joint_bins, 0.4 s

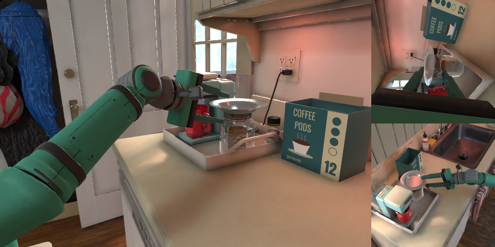R joints -27 60 -75 112 -142 45 -63, 90 754 163, -32 89 -31, 10 -29 -95, 60. Camera 700 381 318, -88 39 -27, 41 91 -3

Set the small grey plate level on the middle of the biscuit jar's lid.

143 128 126 147 133 136 129 119
